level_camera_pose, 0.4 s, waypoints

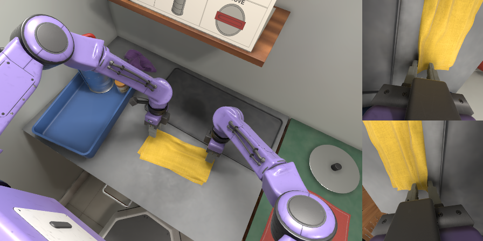R 144 772 242, -11 96 -25, 40 27 88, 28. L -73 772 342, -12 96 -25, -40 -27 -88, 28. Base. Camera 798, 4 89 45, 100 -4 0
R536693311489596475540527588028 L482693335488596475460473412028 B500500500

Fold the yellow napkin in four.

R538685314494599487541514590028 L484685339494599486465485408028
